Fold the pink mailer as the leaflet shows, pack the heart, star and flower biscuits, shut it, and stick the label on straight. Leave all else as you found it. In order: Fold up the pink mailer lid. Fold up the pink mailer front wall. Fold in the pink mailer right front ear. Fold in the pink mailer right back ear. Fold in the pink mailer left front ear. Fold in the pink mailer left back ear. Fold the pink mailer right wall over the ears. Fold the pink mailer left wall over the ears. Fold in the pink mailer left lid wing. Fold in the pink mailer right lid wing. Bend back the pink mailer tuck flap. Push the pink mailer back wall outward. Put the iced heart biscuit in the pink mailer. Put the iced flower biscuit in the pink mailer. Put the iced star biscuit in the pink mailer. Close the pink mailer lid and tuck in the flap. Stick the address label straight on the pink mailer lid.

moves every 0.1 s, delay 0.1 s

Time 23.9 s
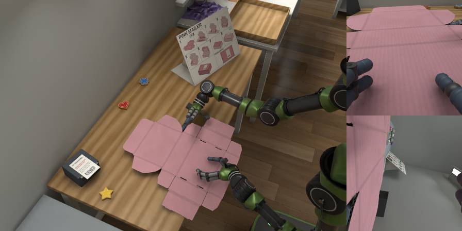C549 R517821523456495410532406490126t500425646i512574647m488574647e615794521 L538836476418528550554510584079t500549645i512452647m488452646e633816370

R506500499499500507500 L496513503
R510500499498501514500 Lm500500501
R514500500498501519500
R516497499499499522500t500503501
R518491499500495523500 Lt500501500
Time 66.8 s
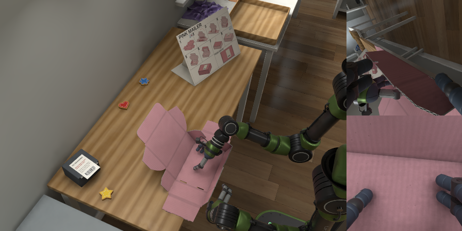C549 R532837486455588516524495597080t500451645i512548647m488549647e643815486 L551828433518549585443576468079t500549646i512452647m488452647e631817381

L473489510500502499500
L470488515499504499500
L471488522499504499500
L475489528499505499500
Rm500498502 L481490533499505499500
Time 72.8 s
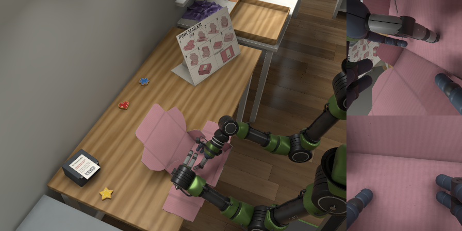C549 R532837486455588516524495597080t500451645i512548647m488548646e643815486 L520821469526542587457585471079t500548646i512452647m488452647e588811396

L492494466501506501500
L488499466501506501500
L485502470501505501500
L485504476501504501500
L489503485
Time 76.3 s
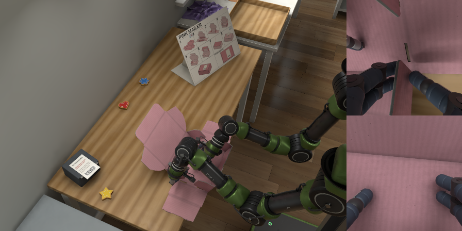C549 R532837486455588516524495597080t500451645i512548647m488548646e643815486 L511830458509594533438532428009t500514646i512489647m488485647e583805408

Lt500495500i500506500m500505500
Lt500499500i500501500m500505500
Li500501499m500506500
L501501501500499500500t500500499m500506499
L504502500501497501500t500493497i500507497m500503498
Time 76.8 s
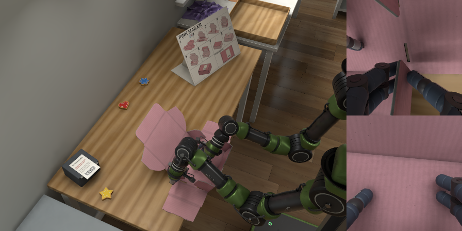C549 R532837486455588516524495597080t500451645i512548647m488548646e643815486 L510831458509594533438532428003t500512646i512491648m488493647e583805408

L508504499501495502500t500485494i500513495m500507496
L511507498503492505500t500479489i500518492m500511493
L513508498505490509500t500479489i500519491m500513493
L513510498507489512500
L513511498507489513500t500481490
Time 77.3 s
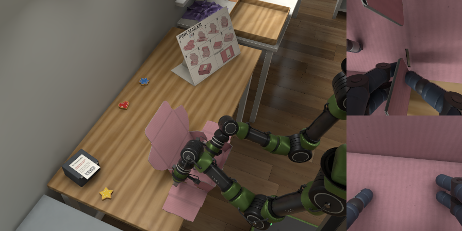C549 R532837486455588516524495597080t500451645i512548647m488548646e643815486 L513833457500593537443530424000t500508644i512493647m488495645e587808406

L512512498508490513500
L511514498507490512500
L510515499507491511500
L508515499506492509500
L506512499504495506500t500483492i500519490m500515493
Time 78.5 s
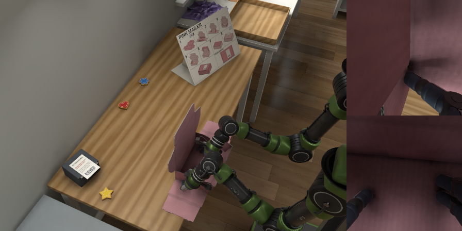C549 R532837486455588516524495597080t500451645i512548647m488548646e643815486 L517837457472584546450528418000t500507644i512493647m488493645e605815396

R503471502
R506455504498500502500t500499500m500496501 Lt500482490i500518491m500514493
R517446510500500503500t500498500m500503499
R526445517502500505500m500505499
R534452527504498506500t500498500m500505498
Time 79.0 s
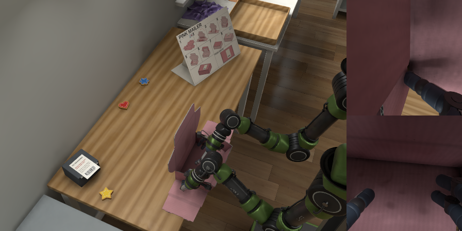C549 R534827488454588514523496597075t500453646i512548647m488542648e641814487 L517837457472584546450528418000t500507643i512493647m488493645e605815396

R538461534505497506500
R536474537506496505500m500502499
R532485536507495505500
R530493537508494505500
R530497539509493505500
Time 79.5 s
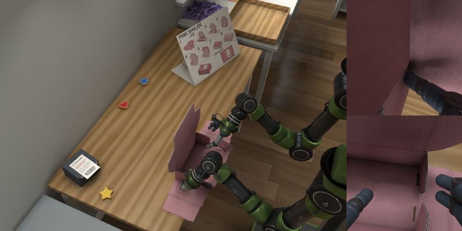C549 R547812500447583518520492598080t500451646i512548647m488548646e647815489 L517837457472584546450528418000t500507643i512493647m488493645e605815396

R531500538511491505500
R530502536512490506500
R530504532514488507500
R528506530515486507500
R527508525516485508500
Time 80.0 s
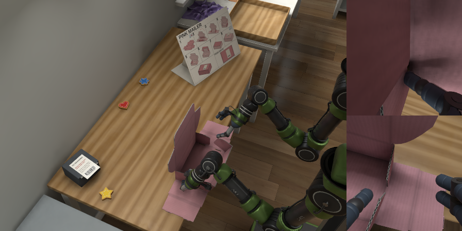C549 R558812515438575522509479597080t500451646i512548647m488548646e656817489 L517837457472584546450528418000t500507643i512493647m488493645e605815396

R525511521516484509500
R522513517516483510500
R520514513516482510500
R519516510515482510500
R519518508515482510500
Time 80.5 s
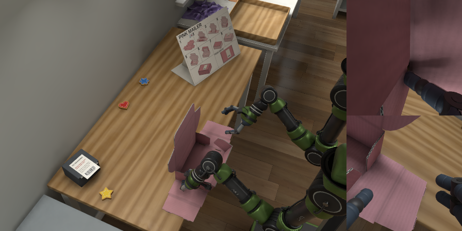C549 R567815524424562521492459591080t500451646i512548647m488548646e667818483 L517837457472584546450528418000t500507643i512493647m488493645e605815396

R519520509515482511500
R521521511515482512500
R524521514515482513500
R527521517514482513500
R527519518512484511500
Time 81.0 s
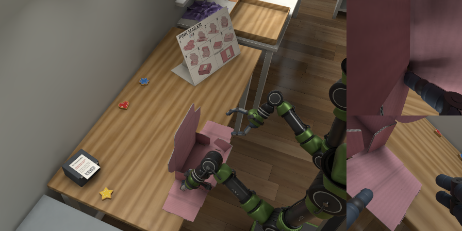C549 R574823528412545511479440577080t500451646i512548647m488548646e673817475 L517837457472584546450528418000t500507643i512493647m488493645e605815396

R525516517510487509500 Lt500483492
R518511512507492506500
hold
hold
hold
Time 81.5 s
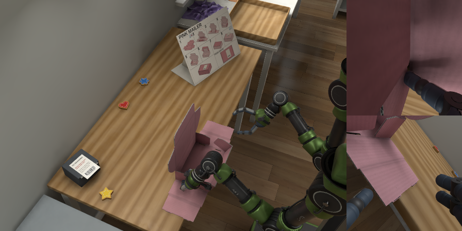C549 R583828534406534501475429565080t500451646i512548647m488548646e672817472 L517837457472584546450528418000t500507643i512493647m488493645e605815396

R501500500
hold
R501501500t500504500i500496500m500495500
R501508501495501502500i500495500
R501517503490501504500t500505500m500494500
R501525505485502506500t500501500i500499500m500499500
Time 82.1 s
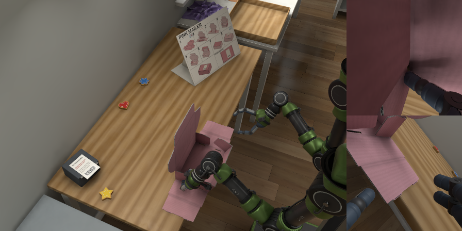C549 R583830534405533500476430567073t500454646i512544647m488544646e672817472 L517837457472584546450528418000t500507643i512493647m488493645e605815396

R501529506482502507500t500508500i500494500m500494500
R500530506481503507500t500502500i500498500m500499500
R497529507481503507500t500507499i500494500m500494500
R491521509484503506500t500498500i500501500m500501500
R485512511488503505500t500498500
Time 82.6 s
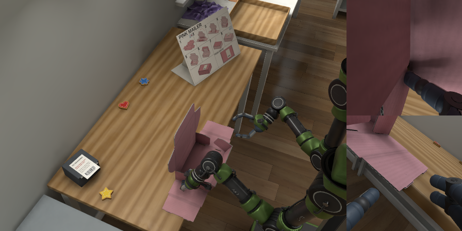C549 R583841537403524497484446582062t500460645i512540647m488539646e670817474 L517837457472584546450528418000t500507643i512493647m488493645e605815396

R481504512492503504500
R481500510494503503500
R486499507
R492497504497502501500
R497488501497502501500
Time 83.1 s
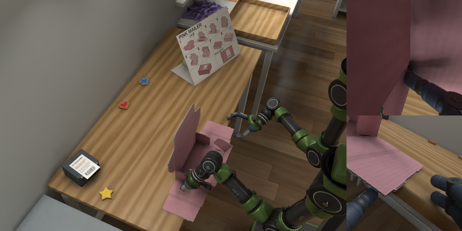C549 R576842541402519498489454588067t500457646i512541647m488541646e667817480 L517837457472584546450528418000t500507643i512493647m488493645e605815396

R499477498495503502500
R500466495492504502500
R498459493488504502500
R495458490482503502500
R492461487477501501500
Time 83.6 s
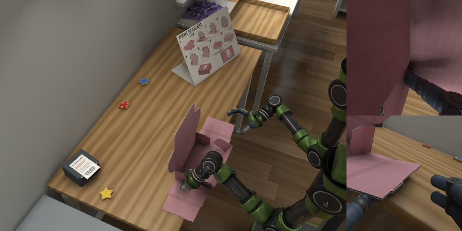C549 R575832540401517501494463593067t500457646i512541647m488541646e668817479 L517837457472584546450528418000t500507644i512493647m488493645e605815396

R489467483473500499500
R487473480470499496500
R486479477468498493500
R485484475467497491500
R486489475468497490500
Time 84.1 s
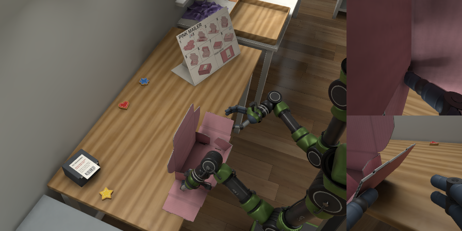C549 R571820533403521494493500600067t500457646i512541647m488541646e668817480 L517837457472584546450528418000t500507644i512493647m488493645e605815396

R487493476470498488500
R489496476470499486500
R491499475469500484500
R493501475468502483500
R495503475468503481500
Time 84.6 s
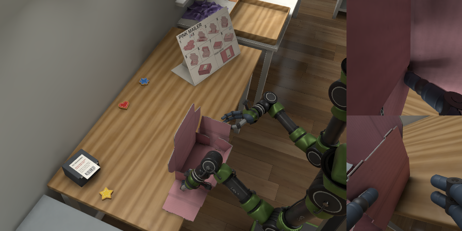C549 R566819523408534480496542591066t500458646i512541647m488541646e668817481 L517837457472584546450528418000t500507644i512493647m488493645e605815396

R496504476468504480500
R497505477469504480500
R498504480473504482500
R499504483478504485500t500498500
R500503489485503490500
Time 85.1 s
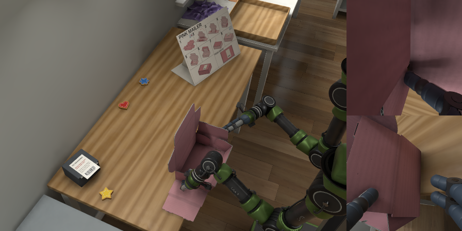C549 R565821514418547468516573566066t500458646i512541647m488541646e670817479 L517837457472584546450528418000t500507644i512493647m488493645e605815396

hold
hold
R500500499499500499500
hold
hold
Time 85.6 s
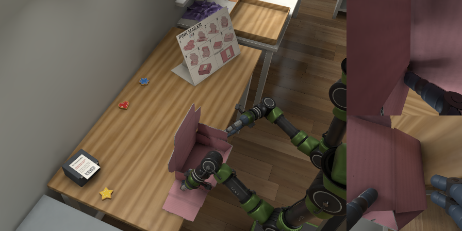C549 R565821512420549465523578558067t500457645i512541647m488541646e671817478 L517837457472584546450528418000t500507644i512493647m488493645e605815396

R501499497494500495500
R502500495488500491500
R502500492480500486500
R503500491476500483500
R503500489473500480500
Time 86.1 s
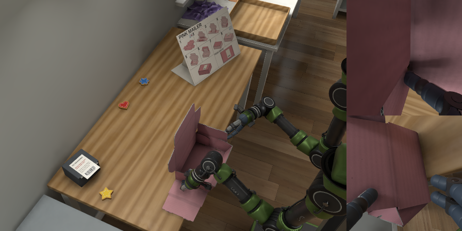C549 R566822511425552458531582548067t500457645i512541647m488541646e670817479 L517837457472584546450528418000t500507644i512493647m488493645e605815396

R503500489472500479500
R503500489471500479500
R504500489471501480500
R504501488472503481500
R504501487474507484500
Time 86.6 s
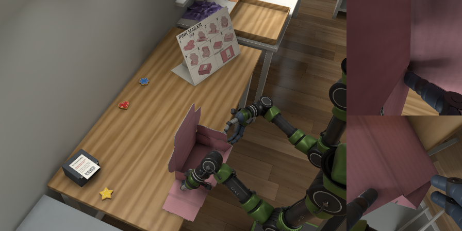C549 R567822506440551438555582515067t500457645i512541647m488541646e669817480 L517837457472584546450528418000t500507644i512493647m488493645e605815396

R503502486482516492500
R503503486491524499500
R503503487498529504500
R502503488501529505500
R497502494501521501500
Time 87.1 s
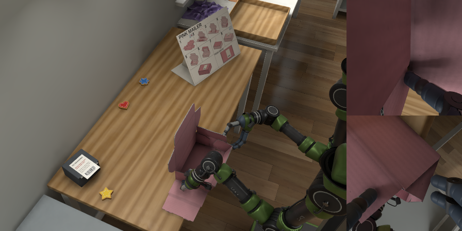C549 R568822501429544445560579485068t500457645i512541647m488541646e678816471 L517837457472584546450528418000t500507644i512493647m488493645e605815396

R490500499499511496500
R484499504497502493500t500501500
R481497506497497492500
R481497506498494494500
R482497505501494495500t500501500
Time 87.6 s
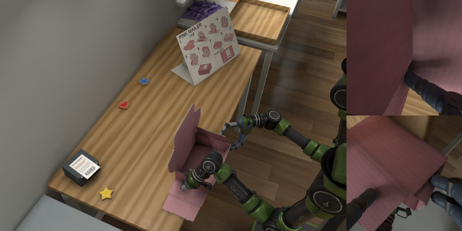C549 R564822502425546452562575476068t500457645i512543647m488541646e684815469 L517837457472584546450528418000t500507644i512493647m488493645e605815396

R487499503502495497500i500498500
hold
R495500499i500495500
Ri500494500
Ri500493500
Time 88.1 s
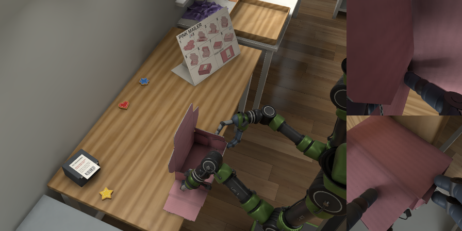C549 R561822503429550449566573480069t500457645i512546646m488542646e678816474 L517837457471584546450528418000t500507644i512493647m488493645e605815396

Ri500492500
R497501498500499500500
R495501497502494498500i500491501
R492501496504489495500i500490501m500499501
R490501495507484492500
R488501495508482490500t500501501i500489500
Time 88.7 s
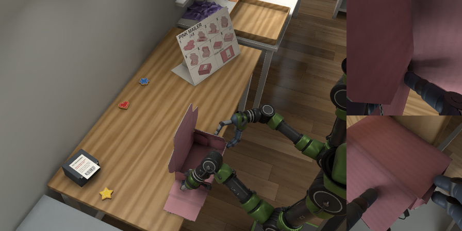C549 R560822503433552447568572484069t500457645i512545646m488542646e675817476 L517837457471584546450528418000t500507644i512493647m488494645e605815396

R488502494509481489500i500488500
R488502494510482487500m500500499
R489503493510484485500i500487499
R490504493511487483500
R491505493511490481500i500486500
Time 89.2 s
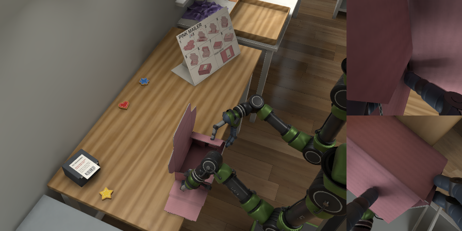C549 R557823502456568441579560509068t500458646i512545647m488542647e662817486 L516837457471584546450528418000t500507644i512492647m488494645e605815396

R492505493512492480500t500499500i500486500
R493505493513494480500i500485500
R493506494513496480500
R494506495514497480500i500484499
R495506496515498481500t500503500i500494500m500498501
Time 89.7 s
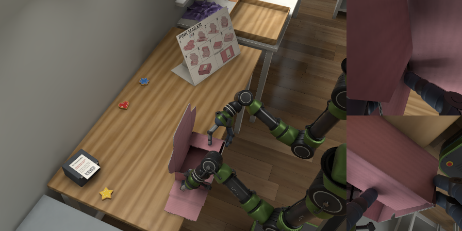C549 R555825500482585450590535526069t500457646i512544647m488542646e650816493 L516837457471584546450528418000t500507644i512492647m488494645e605815396

R497507498517496483500t500506499m500495500
R500507501518494486500i500496499
R504508504519490489500t500506500
R507508506519486492500t500507500i500495500m500494500
R508507508518483496500
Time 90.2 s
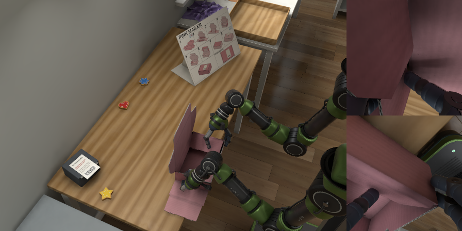C549 R554827500503595470593509536063t500460645i512540646m488539646e641814494 L516837457471584546450528418000t500507644i512492647m488494645e605815396

R508506508516482499500
R505505508515482505500t500499500i500501500m500503500
R502504507515483512500t500495500i500504500m500506500
R498504507516483519500t500495500
R496505507517482523500t500496500
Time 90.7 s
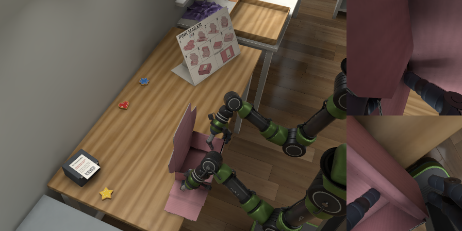C549 R556830504505600493582500557062t500460645i512539647m488538647e641814492 L516837457471584546450528418000t500507644i512492647m488494645e605815396

R494504507517481525500
R494504508518481524500
R493503508519480522500
R493502508521480519500
R492500507524479515500t500502501
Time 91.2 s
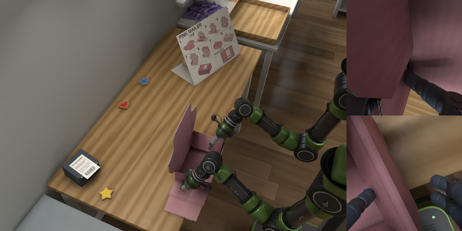C549 R554831507473595513563508577070t500454645i512541647m488541647e654817488 L516837457471584546450528418000t500507644i512492647m488494645e605815396

R491498507526479510500t500503501
R491497506525481506500t500504501
R492497505521485503500
R495498503514490501500t500505500
hold
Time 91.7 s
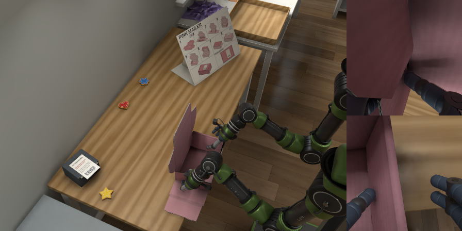C549 R550830510453582532539487591069t500455646i512541647m488541647e658817486 L517837457471584546450528418000t500507644i512492647m488494645e605815396

Rt500505499
hold
hold
Rt500504500
Rt500502500i500496500m500496500
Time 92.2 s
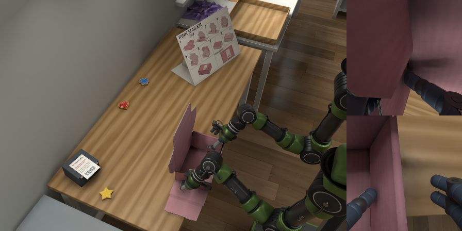C549 R549830510452581534536483592067t500457645i512541647m488541647e658817486 L517837457471584546450528418000t500507644i512492647m488494645e605815396

R500500500t500501500i500495500m500495500
R499501500t500501500i500495500m500495500
R498501499501500500500t500501500i500495500m500495500
R498502499i500495500m500495500
R498502499i500495500m500495500
R498502499501500499500i500495500m500495500
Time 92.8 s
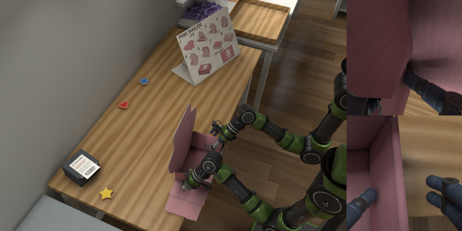C549 R549830510452580534536482592061t500456645i512535647m488535647e658817486 L517837457471584546450528418000t500507644i512492647m488494645e605815396

R497502499502500499500i500495500m500495500
R497502498i500495500m500495500 Li500520490m500513494
R497502498i500495500m500495500
R498502498501499500500i500495500m500495500
R498502499i500495500m500495500
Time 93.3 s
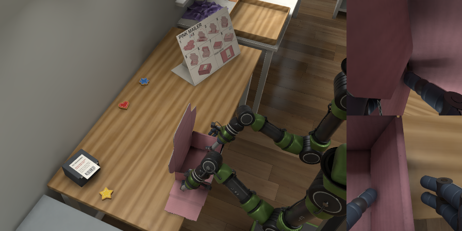C549 R547831509452580536536480591054t500457645i512528647m488528647e657817486 L517837457471584546450528418000t500507644i512492647m488493645e605815396

R498502499501499499500i500495500m500495500
R497502499502499499500i500495500m500495500
R497502498i500495500m500495500
R498502498i500495500m500495500
R498502498501499500500i500495500m500495500
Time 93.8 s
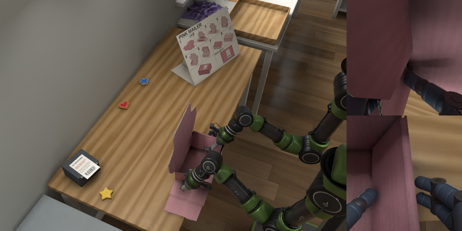C549 R546832508452580536534479592047t500457645i512521647m488521647e656817486 L517837457471584546450528418000t500507643i512492647m488493645e605815396

R498502499i500495500m500495500
R497502499502499499500i500495500m500495500
R497502499i500495500m500495500
Ri500499500m500495500
R499502500497500501500i500500499m500495500
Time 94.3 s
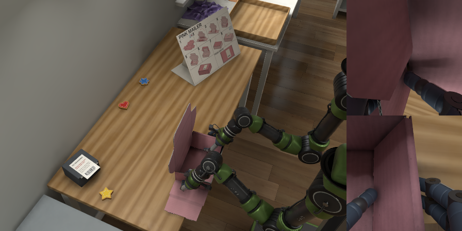C549 R545833508452580537533477592041t500457645i512516647m488514647e656817486 L517837457471584546450528418000t500507644i512492647m488493645e605815396

R500501501494500503500t500505500i500494498m500497499
R500502503491500504500t500517498i500486495m500489495
R501501503489500504500t500527494i500479491m500482490
R501501503488500504500t500527493i500478490m500480489
R501501502488500504500t500522493i500476490m500476489
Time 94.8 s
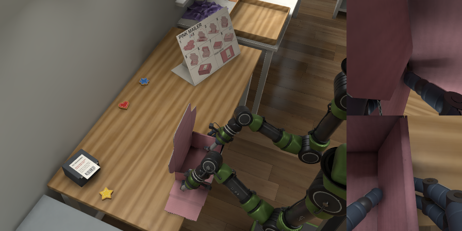C549 R545833509450581531534485593024t500469644i512511645m488509645e656817486 L517837457471584546450528418000t500507644i512492647m488494645e605815396

R501501502489499505500t500516495i500477491m500477490
R501500501489499505500i500479492
R501501500488499505500i500482492m500481491
R500501499489500504500t500513496i500482492m500480491 Lt500482491i500519491
R500500499492500503500
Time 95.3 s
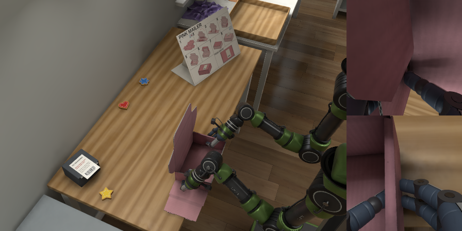C549 R546834511445582519534501594004t500480641i512501643m488501643e658817487 L517837457471584546450528418000t500507644i512492647m488494645e605815396

Ri500484493
hold
Rt500515494
hold
hold
R498501496503500499500
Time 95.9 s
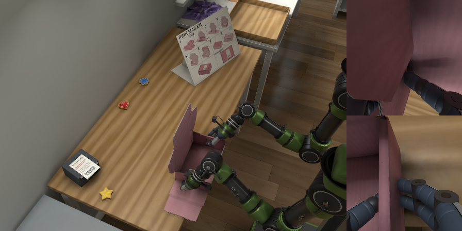C549 R546833511444581513534508594004t500478643i512499644m488499644e658817487 L517837457471584546450528418000t500507644i512492647m488494645e605815396

R498502496507500497500
R498503496511500496500
R498504496513499495500
R498505495513499494500
R498506496514500494500
